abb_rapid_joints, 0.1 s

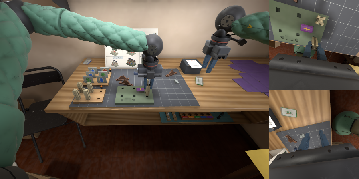R joints 104 51 -90 112 -79 97 -42, 705 -224 182, 1 0 -100, -97 -23 0, 34. L joints 112 36 -107 123 103 -77 96, 602 49 98, 0 0 -100, 22 -98 0, 19. Torso joints 515. Camera 145 17 463, 74 17 -65, 22 -98 0
T_ROB_R: MoveAbsJ [103.5,51.3,-89.7,112.4,-78.9,96.6,-41.5], vmax, fine, tool0;
T_ROB_R: g_MoveTo 33.8;
T_ROB_L: MoveAbsJ [112.4,36.1,-106.8,123.4,103.0,-77.5,96.1], vmax, fine, tool0;
T_ROB_L: g_MoveTo 19.1;
Set_torso [514.9];

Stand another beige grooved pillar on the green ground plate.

T_ROB_L: MoveAbsJ [111.8,36.2,-107.0,123.4,102.3,-77.0,95.9], vmax, fine, tool0;
T_ROB_L: g_MoveTo 0.1;
